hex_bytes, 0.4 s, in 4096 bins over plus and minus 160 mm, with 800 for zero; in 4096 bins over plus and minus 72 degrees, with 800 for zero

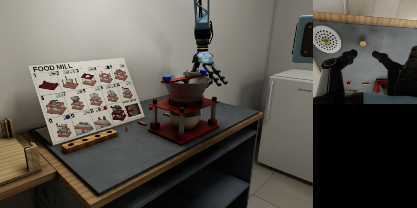R 258 271 1290, 4 100 -3, 70 -5 -71, 42, tips 0 -34 176, 30 125 157, 0 31 178, -30 124 157. Base. Camera 393, 0 29 96, 100 0 0

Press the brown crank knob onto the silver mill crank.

8557BC9C07F57FB800B81800800800800800800800800800800800800800800800
